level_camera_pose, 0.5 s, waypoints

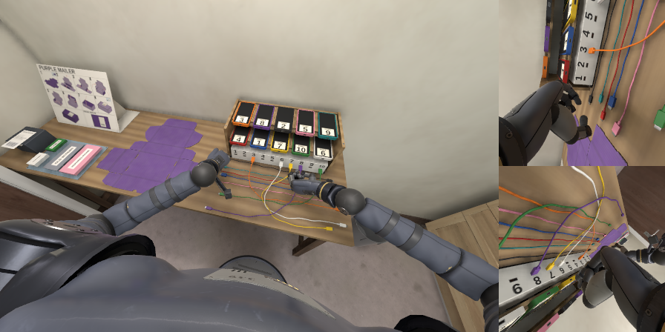R 185 543 354, -8 20 98, -83 53 -18, 0, tips 21 44 80, 18 47 124, 6 43 74, -10 41 66, -22 38 59. L -139 584 412, -41 82 40, -64 5 -77, 13, tips 17 -27 106, 17 -67 108, 6 -44 74, -10 -40 66, -21 -39 60. Base. Head 14 55. Camera 668, 0 82 57, 100 0 0
R546636339492520598417553482000t500500500i500500500m500500500r500500500l500500500 L465646353459582540436505423013t500500500i500500500m500500500r500500500l500500500 B500500500 E500500

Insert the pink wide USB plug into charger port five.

Ri500501500 L455660348446581524469507405013 E501500
